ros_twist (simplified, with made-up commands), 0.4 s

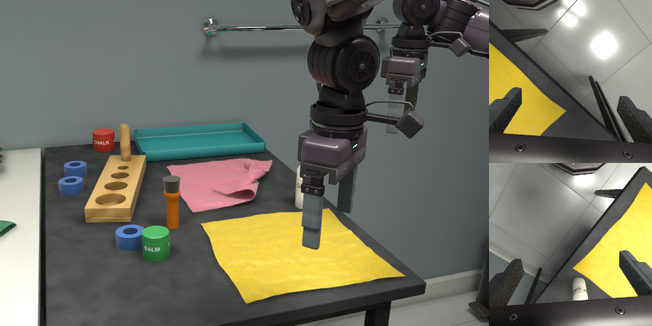R 433 -100 223, 0 0 -100, 0 100 0, 110. L 422 290 178, 0 0 -100, 0 100 0, 110. Base. Camera 213 895 487, 46 -82 -35, -87 -50 2

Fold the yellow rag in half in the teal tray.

right_twist: {linear: {x: -0.001, y: -0.001, z: 0.000}, angular: {x: 0.00, y: 0.00, z: 0.00}}
right_gripper: {position: 0.110}
left_twist: {linear: {x: -0.001, y: -0.001, z: 0.001}, angular: {x: 0.00, y: 0.00, z: 0.00}}
left_gripper: {position: 0.110}
cmd_vel: {linear: {x: 0.010, y: -0.198}, angular: {z: 0.298}}
